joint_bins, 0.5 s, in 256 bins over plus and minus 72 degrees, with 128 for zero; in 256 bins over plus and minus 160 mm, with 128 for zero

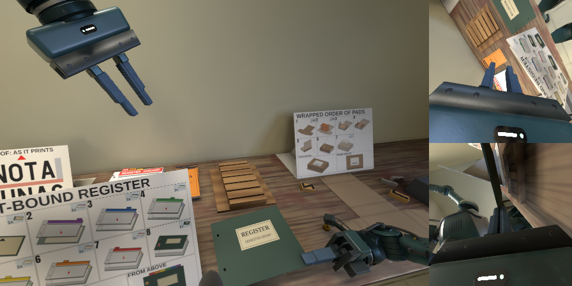R joints 73 86 -119 110 -9 65 -43, 257 -231 65, -11 98 -14, 3 -14 -99, 2. L joints 142 46 -100 102 -47 88 -68, 378 133 416, 16 -33 -93, -75 57 -33, 24. Torso joints 346. Base. Camera 118 -2 495, 84 -2 -54, -2 -100 0

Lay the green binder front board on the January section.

130 128 131 130 129 126 131 1 128 128 128 128 128 128 128 55 128 128 128 128
